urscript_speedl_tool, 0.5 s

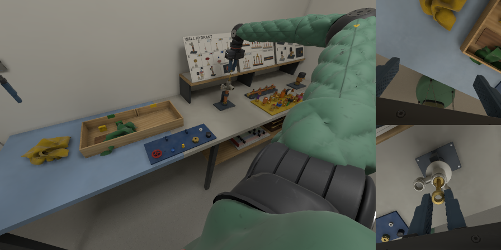R 294 341 952, 0 100 0, 96 0 28, 19. L -653 264 397, 0 100 0, 74 0 67, 110. Head -42 41. Camera 1410, 0 66 75, 100 0 0

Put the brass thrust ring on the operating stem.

speedl(in_tool([-0.002, 0.002, 0.027, 0.00, 0.00, 0.00]), a=5) # right
rq_move(255) # right
speedl(in_tool([0.000, 0.000, 0.000, 0.00, 0.00, 0.00]), a=5) # left
rq_move(0) # left
set_head([0.00, 0.00])
